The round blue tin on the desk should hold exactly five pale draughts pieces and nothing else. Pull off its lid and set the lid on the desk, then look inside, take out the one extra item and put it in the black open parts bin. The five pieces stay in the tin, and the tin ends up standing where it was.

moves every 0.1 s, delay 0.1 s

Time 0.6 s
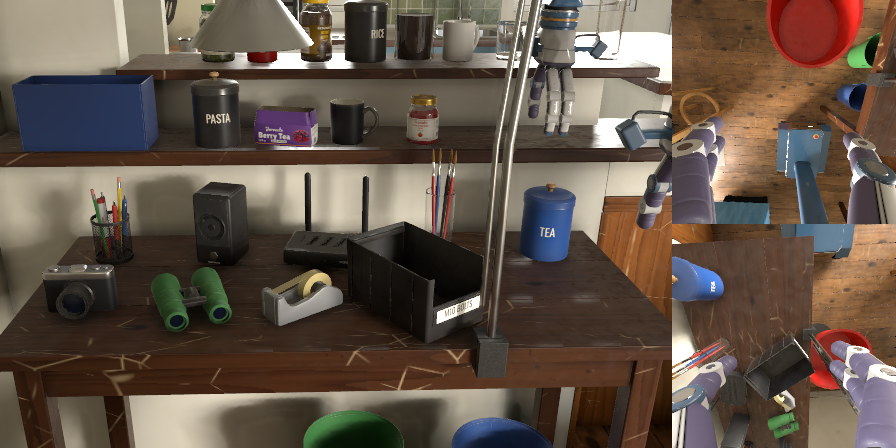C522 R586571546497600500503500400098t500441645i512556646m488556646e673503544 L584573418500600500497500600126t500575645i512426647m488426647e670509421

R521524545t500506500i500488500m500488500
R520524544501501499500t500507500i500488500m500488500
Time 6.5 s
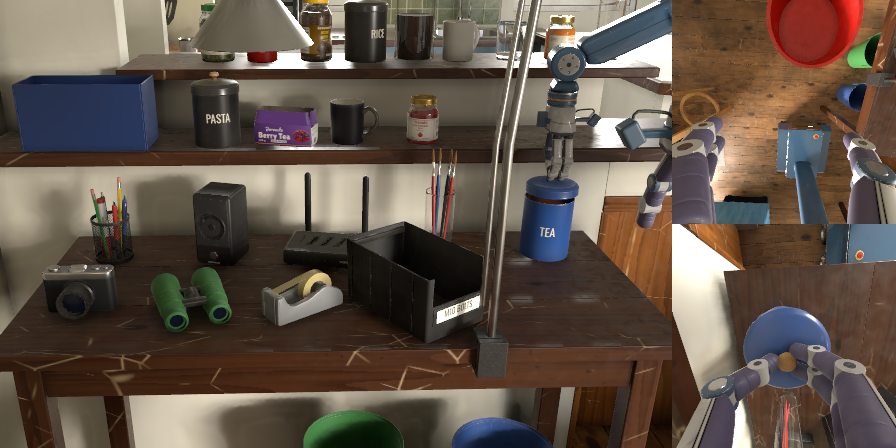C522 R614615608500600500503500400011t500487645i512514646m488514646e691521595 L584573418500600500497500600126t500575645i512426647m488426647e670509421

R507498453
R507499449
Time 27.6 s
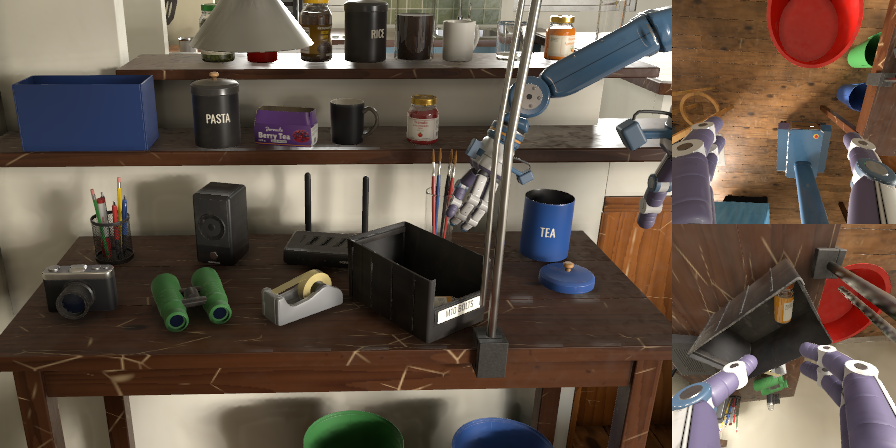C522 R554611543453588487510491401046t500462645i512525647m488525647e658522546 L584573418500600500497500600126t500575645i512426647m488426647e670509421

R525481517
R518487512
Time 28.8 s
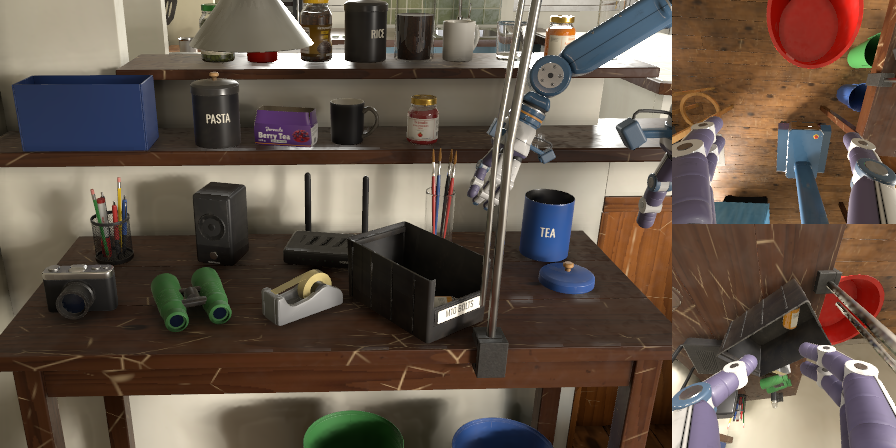C522 R561606548454588487510491401046t500462645i512524647m488525647e664515551 L584573418500600500497500600126t500575645i512426647m488426647e670509421

hold
hold
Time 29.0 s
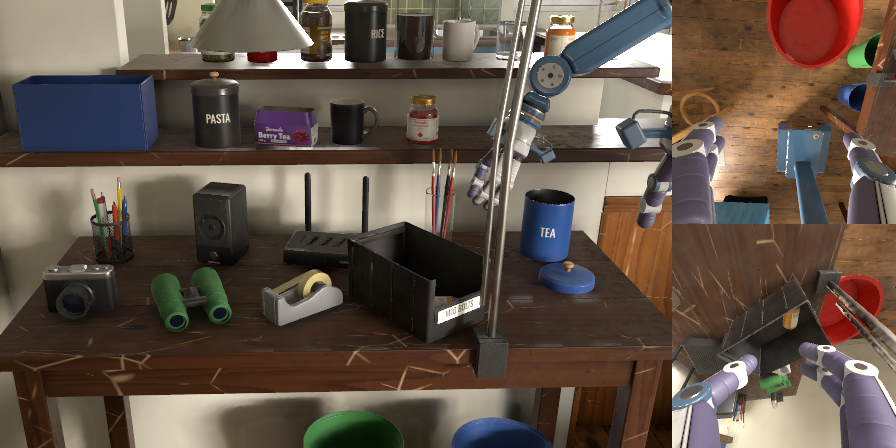C522 R561606548454588487510491401046t500462645i512524647m488525647e664515551 L584573418500600500497500600126t500575645i512426647m488426647e670509421

hold
hold
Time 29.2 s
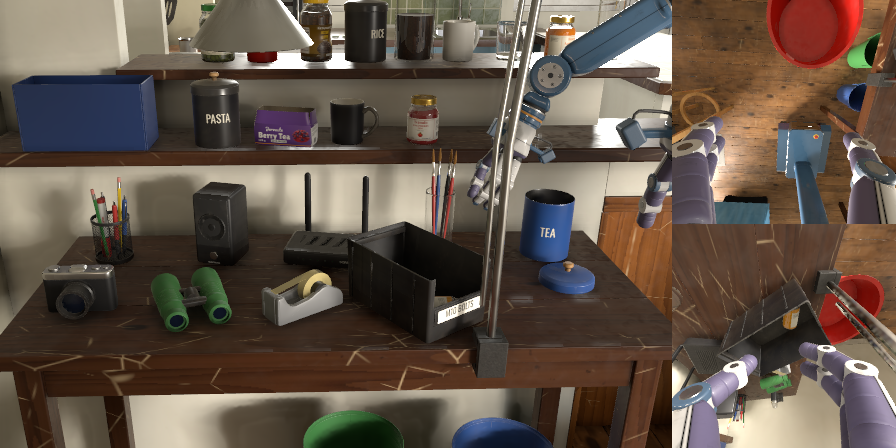C522 R561606548454588487510491401046t500462645i512524647m488525647e664515551 L584573418500600500497500600126t500575645i512426647m488426647e670509421

done
